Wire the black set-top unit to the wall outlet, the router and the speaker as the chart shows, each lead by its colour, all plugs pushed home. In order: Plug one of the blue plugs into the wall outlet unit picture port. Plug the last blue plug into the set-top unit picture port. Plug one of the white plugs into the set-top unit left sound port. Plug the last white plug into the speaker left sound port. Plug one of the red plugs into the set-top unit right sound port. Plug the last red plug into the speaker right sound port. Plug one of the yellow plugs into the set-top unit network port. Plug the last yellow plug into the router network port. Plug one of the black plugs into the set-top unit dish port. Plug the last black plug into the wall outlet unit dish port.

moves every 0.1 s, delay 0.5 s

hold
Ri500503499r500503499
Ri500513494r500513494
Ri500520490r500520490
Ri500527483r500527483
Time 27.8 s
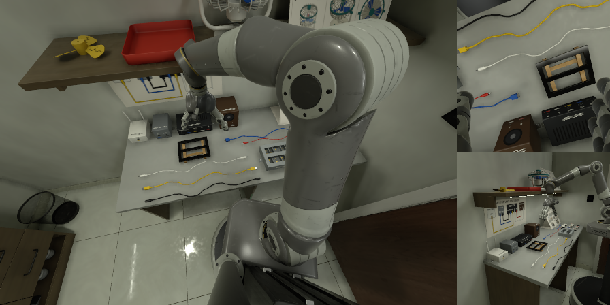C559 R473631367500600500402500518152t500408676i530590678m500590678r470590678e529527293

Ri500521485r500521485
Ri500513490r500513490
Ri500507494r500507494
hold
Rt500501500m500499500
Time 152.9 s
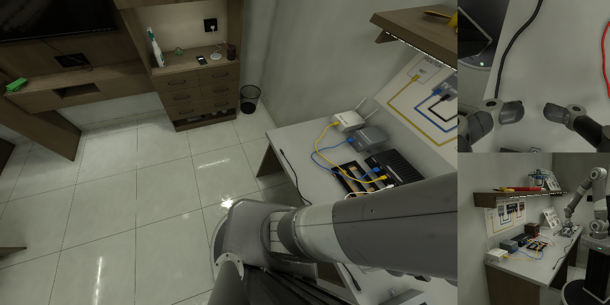C559 R621667239504600503588495548022t500477657i530625657m500522660r470625657e559521254

R499500498
hold
hold
hold
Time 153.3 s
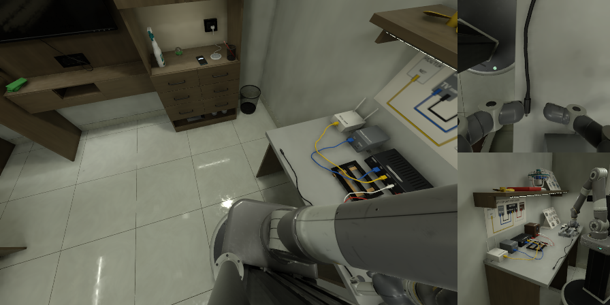C559 R615669225504600502596496527022t500477657i530625657m500522660r470625657e559521251

R501510498500499500500
R502519497
R502524496499499501500
R501523497499498500500
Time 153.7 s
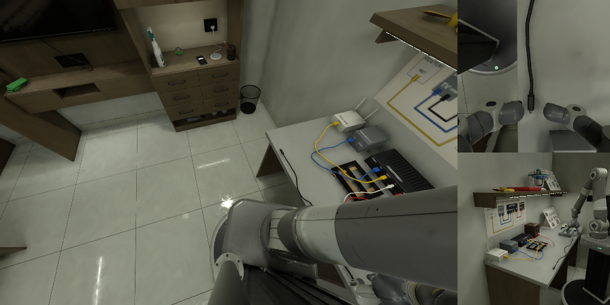C559 R615669225504600501596496527022t500477657i530625657m500522660r470625657e559521251

R500519499
R499515499
R499512500
R500509500
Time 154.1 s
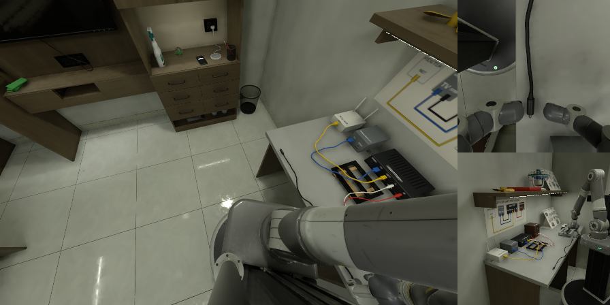C559 R616676224503600501596497528022t500477657i530625657m500522660r470625657e568524249

hold
R500501500
Rt500505501m500495500
hold
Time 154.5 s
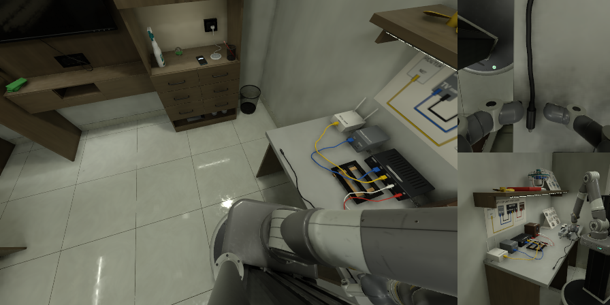C559 R616684223503600501596497529022t500477657i530625657m500522660r470625657e576526246

Rm500495500
Rt500503501m500495500
Rt500502501m500495500
Rt500498501m500495500
Rm500495500
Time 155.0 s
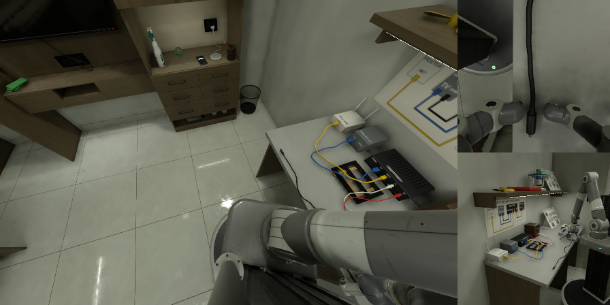C559 R616685223503600501596497529017t500479657i530625657m500519660r470625657e577527246

Rm500495500
Rt500499501m500499500
Rt500502500i500498502m500497498r500498501
Rt500504498i500493506m500494496r500495505
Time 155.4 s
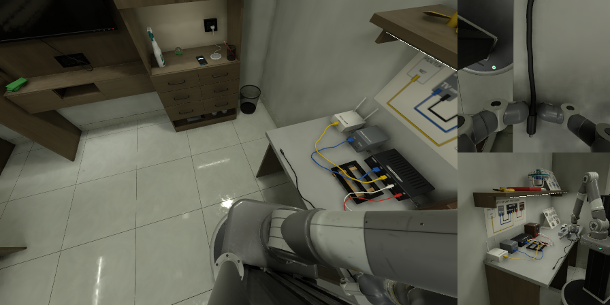C559 R616685223503600501596497529008t500482657i530625657m500513660r470625657e577527246

Rt500506498i500493506m500492495r500493506
Rt500506498i500492506m500492496r500492506
Rt500503500i500492506m500496499r500492506
Ri500492506m500497499r500492506
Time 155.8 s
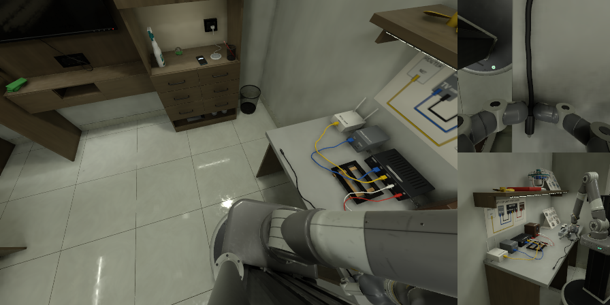C559 R616685224503600501596497529005t500481657i530624657m500509660r470624657e577527246

Ri500492505r500492505
Ri500495503m500496498r500495503
R499500500t500503499
R499496500
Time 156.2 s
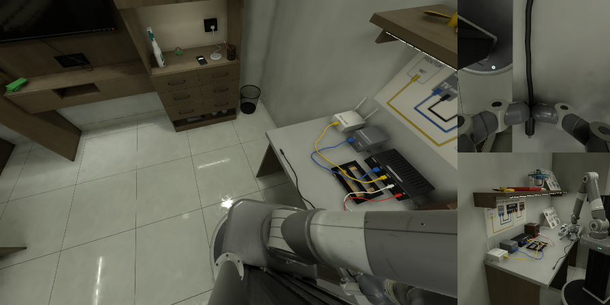C559 R616685224503600501596497529001t500483657i530616664m500508659r470616664e577527245

R499492500
R500489500
R500486500i500497502m500496498r500497502
R500479500i500495503r500495503
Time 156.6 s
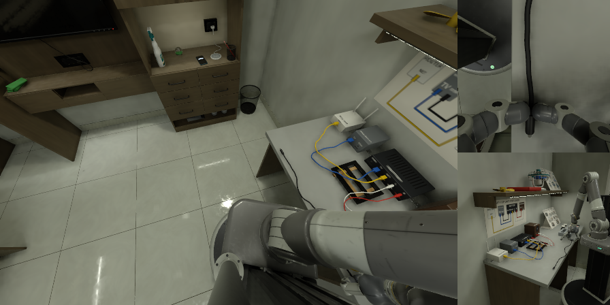C559 R616684224504600501595495529002t500483657i530612667m500508659r470612667e576526245

R500475500i500495503r500495503
R500475500i500495503r500495503
R500481500i500497502r500497502
R501491500i500499500r500499500
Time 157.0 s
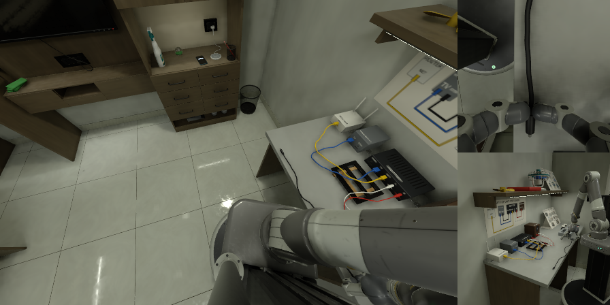C559 R616680224504600501596496529002t500483657i530609668m500508659r470609668e571525248

R501498500i500502499r500502499
Ri500501500r500501500
hold
R504499502500498500500i500498501r500498501
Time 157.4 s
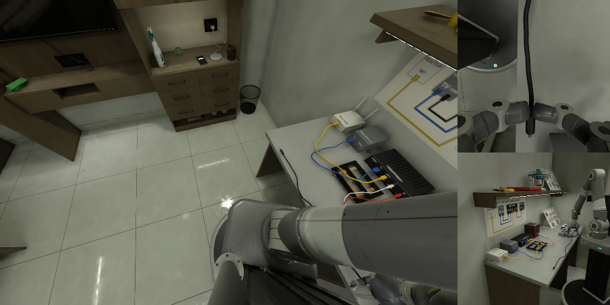C559 R616669224504600501596496529002t500483657i530603672m500508659r470603672e560522251

R512496507500494501500
R522492513500490501500
R532488517500485501500
R539486522500481501500
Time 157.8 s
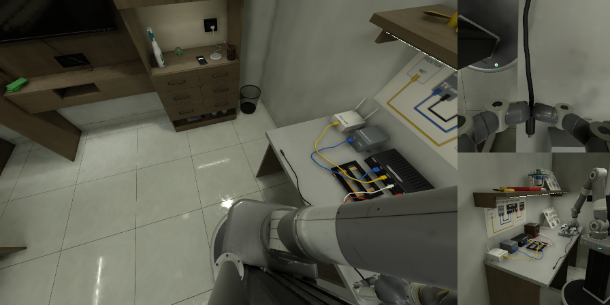C559 R616669224503600501596496529002t500483657i530605671m500508659r470605671e560522251

R545485525500478501500i500499500r500499500
R547484528500476501500r500499500
R545485530500476500500t500503499i500502499r500502499
R542487533500477500500i500504498r500504498
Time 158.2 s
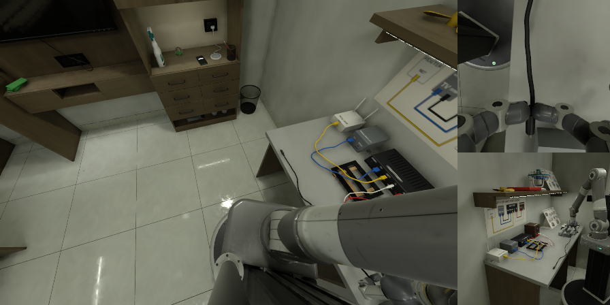C559 R623666228502600501592497540002t500483657i530603672m500508659r470603672e563522252

R537490538500477500500i500505498r500505498
R533493543500476500500i500504498r500504498
R529495547500476500500i500503498m500495498r500503498e518507506
R524497550500477499500i500502498r500502498
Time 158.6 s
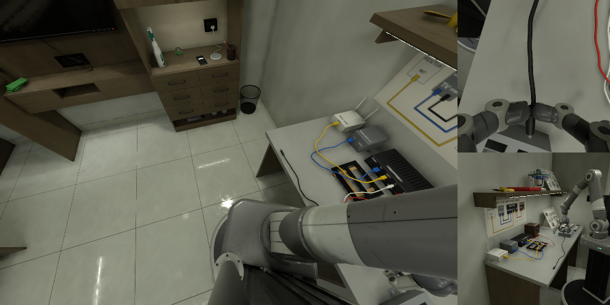C559 R643659239500600501572500569002t500483657i530602672m500508659r470602672e572524254

R521500553500477499500
R516501558500477499500
R511502560501480500500
R505503560501482500500
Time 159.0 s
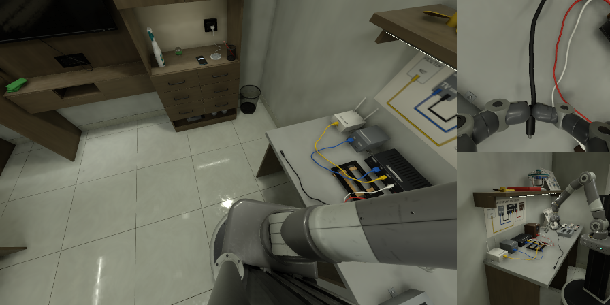C559 R659655257499600500542500591001t500484657i530607670m500508660r470607670e581528257

R500505560501485499500
R495506561501487499500t500503499i500501500r500501500
R490506560500489500500
R490509558500491500500i500497502r500497502
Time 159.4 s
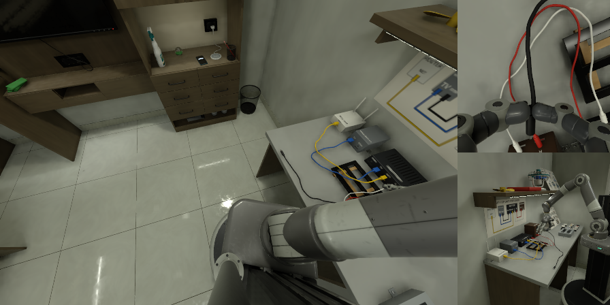C559 R667655281499600499508501600001t500484658i530609668m500508660r470609668e589532264

R495513558500490499500i500495503r500495503
R500517551499490499500i500494503r500494503
R505521540499492499500i500495503r500495503
R509523528499494499500
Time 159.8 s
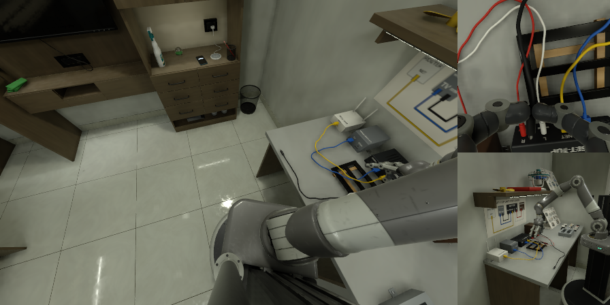C559 R667658308499600500486500599001t500484658i530610668m500508660r470610668e593536273

R511524516i500499501r500499501e518520512
R511523509500499499500i500502499r500502499e516517506
R511522504i500503498r500503498
R508516502i500504498r500504498
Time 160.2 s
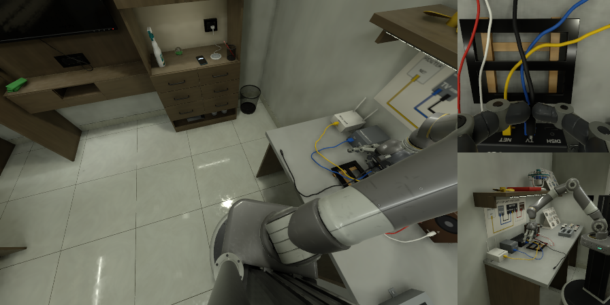C559 R665664332500600498471502596001t500484658i530605671m500508660r470605671e600543284

R503508500t500504498
Ri500499501m500494497r500499501
Rt500503499i500496502m500495498r500497502
Ri500497501
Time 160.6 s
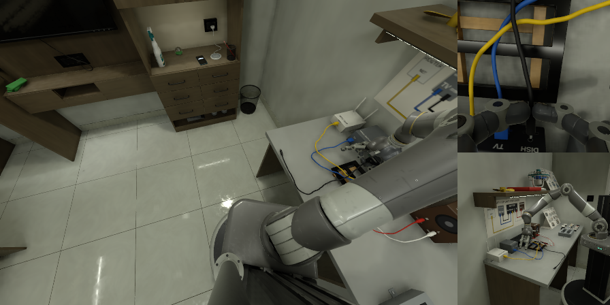C559 R670676339500600496467504594001t500484658i530605671m500508660r470605671e607552289

R501500500i500498501
R503499501t500504498i500499501
R506499502500499500500
R507499502
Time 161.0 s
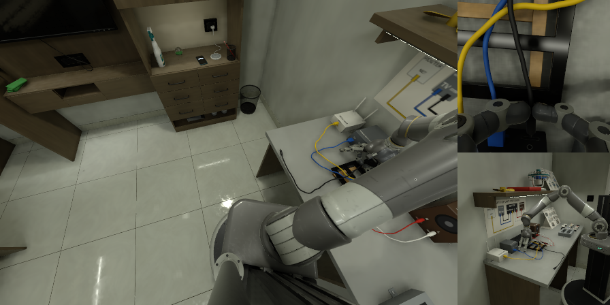C559 R671678339501600497467504594001t500484658i530605671m500508660r470606671e608553289

R505500501
R504500501
R504500501
R503500501
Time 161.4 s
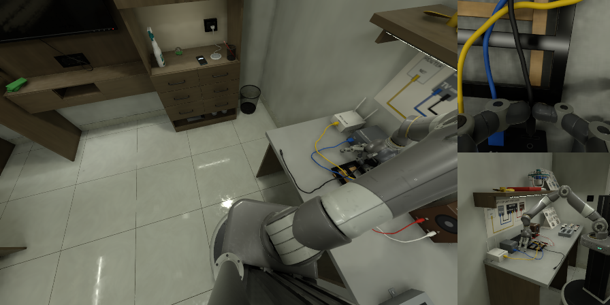C559 R672678340501600497467503594001t500484658i530604672m500508660r470605672e609554290

R502500501
R502499503
R502499503
Ri500499500m500494497r500499500
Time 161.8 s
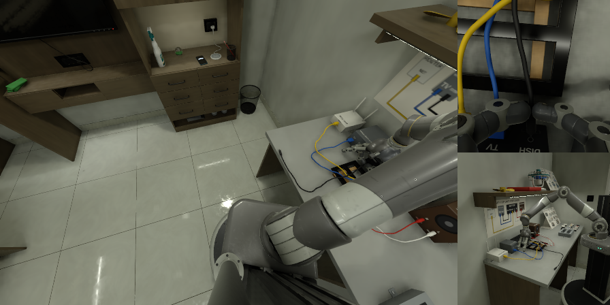C559 R675677340501600497467503594001t500484658i530603673m500508660r470605672e610555290

Rt500505497i500498501m500493496r500498501
R501499501i500496502m500492495r500496502
Rt500506497i500495502m500491495r500495503
R502499502501499499500t500507496m500490494r500495502
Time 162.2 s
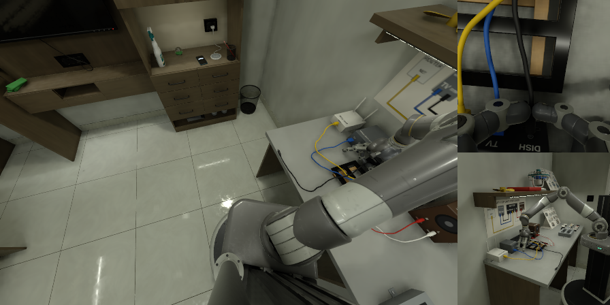C559 R675677341501600496467504594001t500484658i530603673m500508660r470605672e610556291

R504499502501499498500i500496502
R505498502501498498500r500497501
R506498502501498498500r500497501
R507498502501498498500
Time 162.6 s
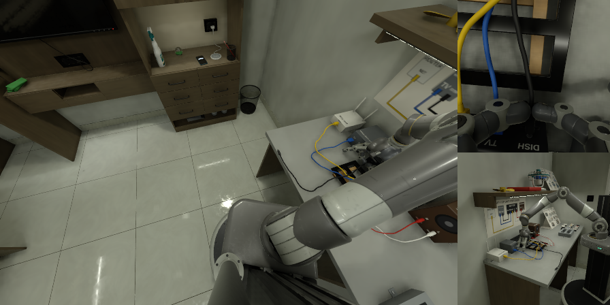C559 R675677341501600497467504594000t500484658i530599674m500508660r470601674e610556291

R509498503501498498500
R510498503501498498500
R511498503501497498500
R509499503501497498500
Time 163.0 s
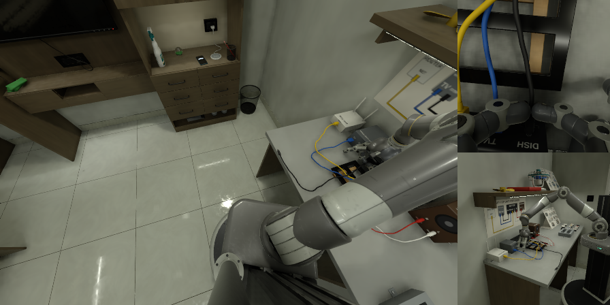C559 R676677342503600498465503594000t500484658i530595676m500507660r470596675e610555290

hold
hold
R510498503
R511499503500498499500
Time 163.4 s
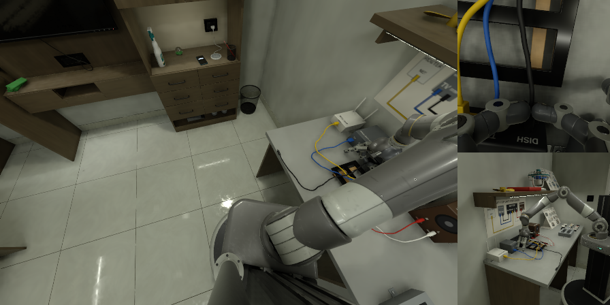C559 R678677342505600498463503593000t500484658i530595676m500508660r470595676e610555290

R511499503501497499500
R512499503
hold
R512498503500500498500
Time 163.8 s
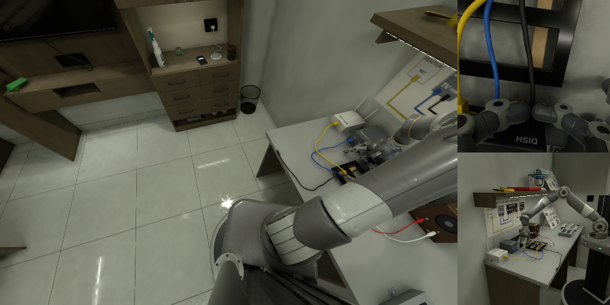C559 R678677342505600499462503592000t500484659i530595676m500508660r470595676e610555290

R512497503
R512496503501500499500
R512497503
hold
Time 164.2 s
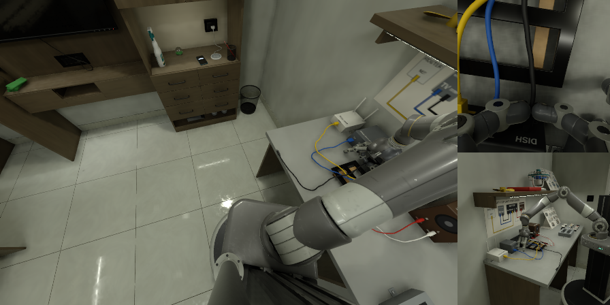C559 R678677342505600499461503592001t500484658i530595676m500508660r470595676e611555290

R512498503
hold
hold
R509498502
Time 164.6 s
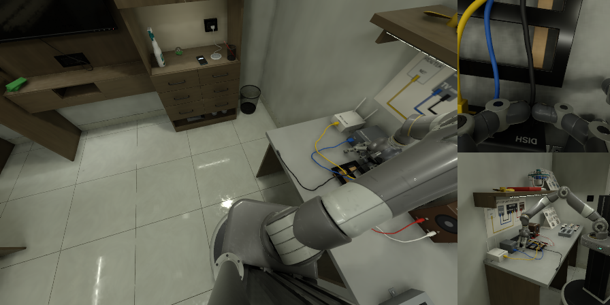C559 R678677342505600499462503592000t500484659i530595676m500508660r470595676e611555290

R506499501
R502499500
R499499500
R499500500500500500500t500505497i500507496m500495497r500508497
Rt500499498i500517491m500504499r500520489
Rt500496499i500521487m500510500r500522487
R499500501t500495500i500518488m500511501r500516489
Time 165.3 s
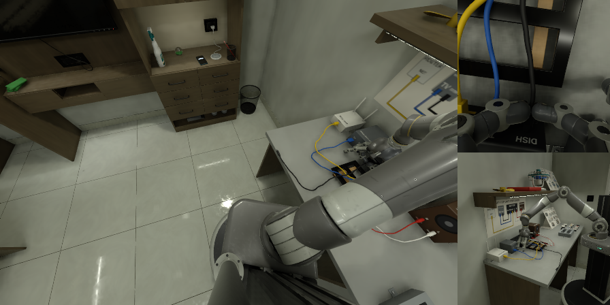C559 R677677342506600499461503592000t500484659i530595676m500508660r470595676e609554290

Rt500496500i500513490m500508501r500512490
Ri500509493r500504497
R500500499m500501500r500506495
R499498499r500506494
